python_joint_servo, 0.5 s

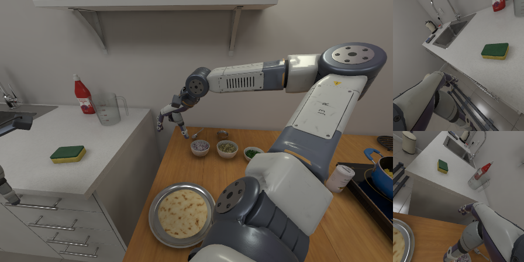R joints 37 123 -40 120 108 -43 10, 397 -482 1014, 0 0 -100, 100 0 0, 96, tips 15 -12 123, 24 105 124, 6 106 125, -10 40 67, -21 39 60. L joints 84 0 -65 77 43 -99 63, 619 -83 1012, 0 0 -100, -100 0 0, 96, tips 15 12 123, 21 -106 124, 4 -106 125, -13 -107 122, -28 -104 102. Torso joints 611. Base. Head -63 33. Camera 91 -79 1343, 38 -75 -55, -89 -46 0
right.servo_j([0.649, 2.150, -0.692, 2.094, 1.884, -0.747, 0.170])
right.gripper.move(0.096)
right.move_thumb(0.015, -0.012, 0.123)
right.move_index(0.024, 0.105, 0.124)
right.move_middle(0.006, 0.106, 0.125)
right.move_ring(-0.010, 0.040, 0.067)
right.move_little(-0.021, 0.039, 0.060)
left.servo_j([1.474, 0.007, -1.134, 1.343, 0.743, -1.719, 1.100])
left.gripper.move(0.096)
left.move_thumb(0.015, 0.012, 0.123)
left.move_index(0.021, -0.106, 0.124)
left.move_middle(0.004, -0.106, 0.125)
left.move_ring(-0.013, -0.107, 0.122)
left.move_little(-0.028, -0.104, 0.102)
torso.move(0.611)
base.move(0.000, 0.000, 0.000)
head.move(-1.098, 0.577)

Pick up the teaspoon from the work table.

right.servo_j([0.704, 2.091, -0.817, 1.947, 1.939, -0.739, 0.023])
right.gripper.move(0.066)
right.move_thumb(0.015, 0.008, 0.124)
right.move_index(0.024, 0.083, 0.126)
right.move_middle(0.006, 0.085, 0.125)
right.move_ring(-0.010, 0.041, 0.066)
right.move_little(-0.021, 0.038, 0.060)
